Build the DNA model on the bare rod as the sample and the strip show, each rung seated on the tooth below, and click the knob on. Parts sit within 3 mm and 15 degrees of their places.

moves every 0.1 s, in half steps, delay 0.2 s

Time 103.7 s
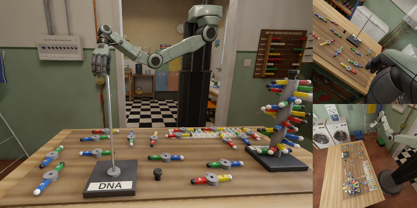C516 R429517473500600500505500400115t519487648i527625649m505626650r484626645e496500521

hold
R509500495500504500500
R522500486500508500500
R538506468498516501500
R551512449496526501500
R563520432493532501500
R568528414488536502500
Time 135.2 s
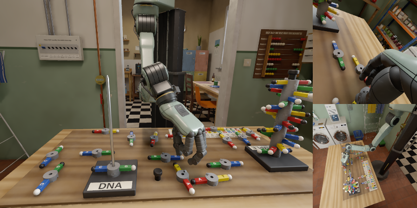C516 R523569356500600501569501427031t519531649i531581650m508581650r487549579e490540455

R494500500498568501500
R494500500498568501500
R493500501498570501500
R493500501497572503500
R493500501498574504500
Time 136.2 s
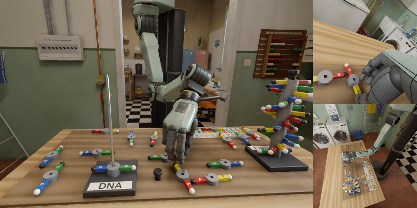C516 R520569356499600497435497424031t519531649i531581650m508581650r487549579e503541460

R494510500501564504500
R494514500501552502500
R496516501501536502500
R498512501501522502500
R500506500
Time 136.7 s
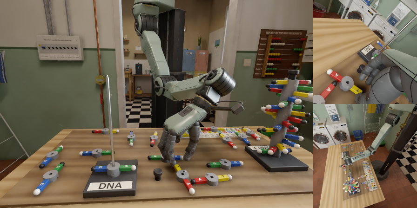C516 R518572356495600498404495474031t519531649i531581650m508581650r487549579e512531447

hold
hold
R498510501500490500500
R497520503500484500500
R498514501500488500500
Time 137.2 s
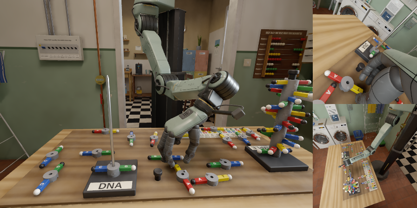C516 R518574356495600499402495479031t519531649i531581650m508581650r487549579e513528444

hold
R500500500
hold
R500502500t500504500i500497500m500498500
R500512500t500507500i500494500m500495500
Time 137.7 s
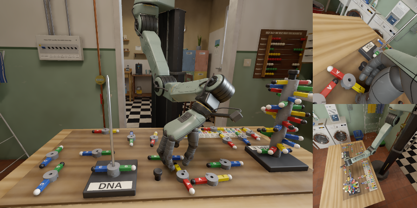C516 R517577357495600499404495472031t519531649i531581650m508581650r487549579e512531447

R500520500i500494500m500492500
R498514501t500506500i500494500m500495500
R500504500t500505500i500494500m500495500
Rt501507498i499496499m500498499
Rt502521493i498490496m500491496r500500498
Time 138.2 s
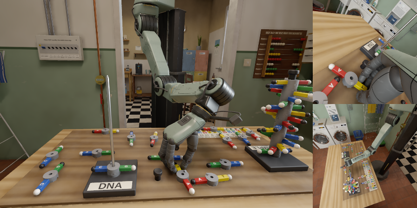C516 R517579357495600499404495472017t519537649i531574650m508574650r487549579e512531447

R497504500t500503499i500499499m500498500r500500501
Rt501504499i500497500m500498500r500499500
Rt502514496i499492498m499493498r500500498
Rt503524491i497486495m499488494r500500496
R500500500t503522492i498488496m499490495
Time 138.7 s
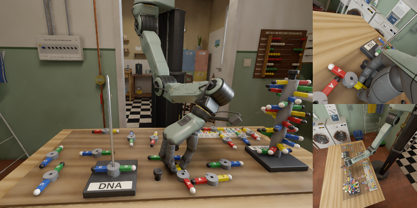C516 R517579356495600499404495472010t519542648i531572650m508572650r487548579e512531447

R500486500t502519494i498490497m500492497r500500497
R499466498500498500500t502517495i499491497m500493497r500500497
R491442492500490500500t502515495i499492497m500494497r500500497
R480424485500478500500t501512497i499494498m499495498r500501497
R467410473500466500500t501509498i499496499m500497499r500501497
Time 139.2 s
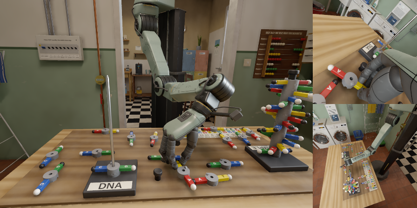C516 R517574356495600499405495470008t519542648i531570650m508571649r487548574e512531447

R453406463500458500500t501506498r500501497
R447406458500454500500t501505498i499497499m500498499r500501497
R446406457500452500500t501504499r500502499
R446406457500452500500t500503499i500498499m500499499r500501501
R444408461498450501500t501506499i500497499m500498499r500500502
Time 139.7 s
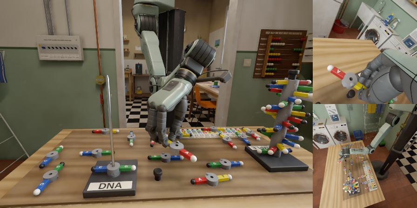C516 R506549347496600497422495438010t519541649i531570650m508571650r487550569e506531445

R442408462498448501500t501509498i500496499m500497499r500500501
R441408464500448500500t501511497i499495499m499496499r500500499
R440412469500446500500t501510497r500501498
R438414476499444498500t501507498i499496499r500501498
R436418486499442498500t501505499i499497499m500497499
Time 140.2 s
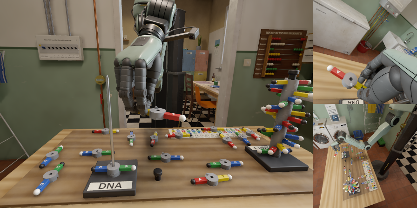C516 R492526337497600496456495410010t519542649i531570650m508571650r487551570e494524434

R434424496500440500500t501504499m500498499r500499501
R431438511502438499500t501503499i500498499m500499499r500499502
R433454525502436499500t500503499r500498504
R439472533500442497500t500502499r500499504
R449486532500452497500t500505499
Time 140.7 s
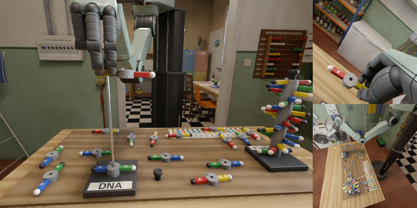C516 R472503335500600495518495402011t519541649i531571650m508571649r487551570e473512423

R467498526502464499500t501509498i499496499m500497499r500500501
R483508514503476500500t502513496i499494498m500495498r500501497
R494508505502488499500
Rt501510497r500501497
Rt501509497r500501497
